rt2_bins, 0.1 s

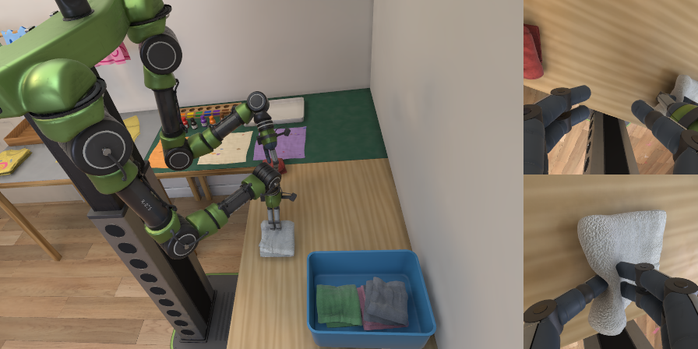R 352 59 65, 0 -34 -94, -1 -94 34, 7, tips 0 -11 143, 12 13 145, -12 13 146. L 350 243 206, 2 -7 -100, 33 -94 7, 42, tips 0 30 145, 12 -29 147, -12 -29 147. Base. Camera 542 -756 1062, -18 73 -66, 98 9 -17

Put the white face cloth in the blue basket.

0 129 125 136 133 127 123 255 128 128 128 128 128 128 128 128 128 128 128 128 128 128 128 169 128 128 128 128 128 128 128 128 128 128 128 128
